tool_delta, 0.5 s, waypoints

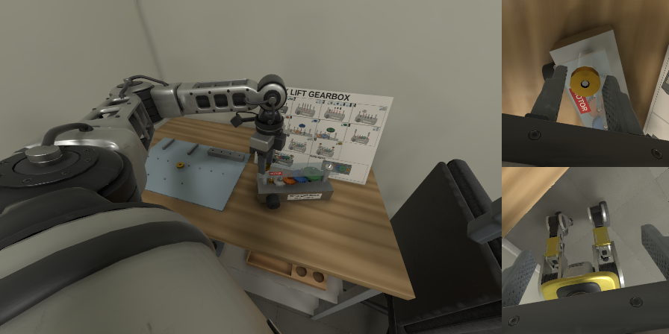R 254 143 30, 0 100 0, 71 0 -71, 110. L 44 336 370, 0 100 0, 49 0 87, 38. Base. Head 45 43. Camera 466, 0 68 73, 100 0 0

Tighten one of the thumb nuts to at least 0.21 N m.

R500500500 L500500500500500501481 B500500500 E499500
